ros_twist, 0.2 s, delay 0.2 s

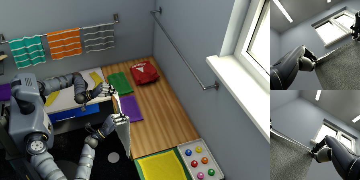R 554 -170 1208, 94 27 -21, 20 6 98, 0, tips 16 36 125, 21 49 125, 9 51 126, -13 47 122, -28 49 109. L 543 33 1195, 95 -23 -21, -21 5 -98, 0, tips 15 -41 125, 21 -53 126, 3 -48 126, -12 -47 122, -28 -49 109. Base. Camera 378 -1082 2397, 18 67 -73, 96 -26 -1

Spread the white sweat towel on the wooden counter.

right_twist: {linear: {x: 0.020, y: -0.003, z: -0.127}, angular: {x: -0.06, y: 0.17, z: 0.11}}
right_gripper: {position: 0.000}
right_thumb: {thumb_x: 0.000, thumb_y: 0.000, thumb_z: 0.000}
right_index: {index_x: 0.000, index_y: 0.000, index_z: 0.000}
right_middle: {middle_x: 0.000, middle_y: 0.000, middle_z: 0.000}
right_ring: {ring_x: 0.000, ring_y: 0.000, ring_z: 0.000}
right_little: {little_x: 0.000, little_y: 0.000, little_z: 0.000}
left_twist: {linear: {x: 0.016, y: -0.005, z: -0.121}, angular: {x: 0.05, y: 0.14, z: -0.08}}
left_gripper: {position: 0.000}
left_thumb: {thumb_x: 0.000, thumb_y: 0.000, thumb_z: 0.000}
left_index: {index_x: 0.000, index_y: 0.000, index_z: 0.000}
left_middle: {middle_x: 0.000, middle_y: 0.000, middle_z: 0.000}
left_ring: {ring_x: 0.000, ring_y: 0.000, ring_z: 0.000}
left_little: {little_x: 0.000, little_y: 0.000, little_z: 0.000}
cmd_vel: {linear: {x: 0.000, y: 0.000}, angular: {z: 0.00}}
